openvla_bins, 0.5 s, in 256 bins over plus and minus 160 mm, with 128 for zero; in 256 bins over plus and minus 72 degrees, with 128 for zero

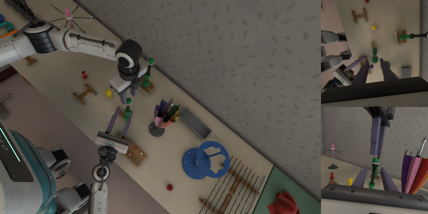R -156 21 771, 26 -86 43, 95 32 6, 48. L -133 -41 731, -17 42 89, 66 -62 42, 42. Base. Camera 935, 19 -39 -90

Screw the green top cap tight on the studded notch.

128 128 128 128 128 128 95 129 130 130 132 124 125 83 128 128 128
